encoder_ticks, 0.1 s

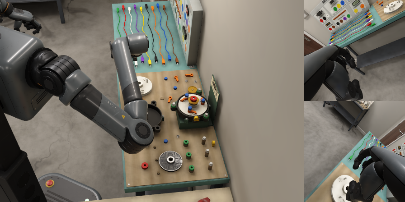R joints -9 58 1 140 64 -71 0, 440 -245 158, -1 1 -100, 76 65 -1, 16, tips 17 24 108, 26 69 109, 6 44 75, -13 40 67. L joints -10 58 3 140 64 -71 -1, 440 255 159, 0 -1 -100, -77 64 0, 16, tips 17 -24 107, 26 -69 109, 6 -44 75, -13 -41 67. Torso joints 725. Base. Camera -519 -788 1148, 61 28 -74, 42 -91 1
1948,2710,2061,3637,2773,1235,2046,16,17,24,108,26,69,109,6,44,75,-13,40,67,1930,2704,2084,3635,2775,1237,2034,16,17,-24,107,26,-69,109,6,-44,75,-13,-41,67,725,0,0,2048

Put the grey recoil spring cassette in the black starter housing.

1941,2710,2066,3643,2772,1235,2046,16,17,23,108,26,69,109,6,44,75,-13,40,67,1925,2704,2089,3640,2774,1237,2033,17,17,-23,107,26,-69,109,6,-45,75,-13,-41,67,725,41,0,2049
